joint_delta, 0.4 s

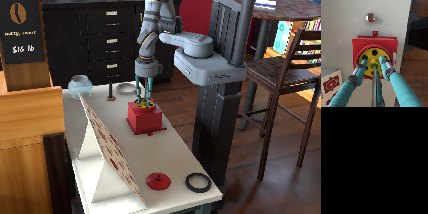R joints 49 -97 31 129 -6 24 -93, 360 96 136, 0 0 -100, -71 -70 0, 38. Torso joints 791. Camera 845 1410 920, -34 -79 -50, -93 36 6

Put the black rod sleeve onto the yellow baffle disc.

R491508462503489539491501
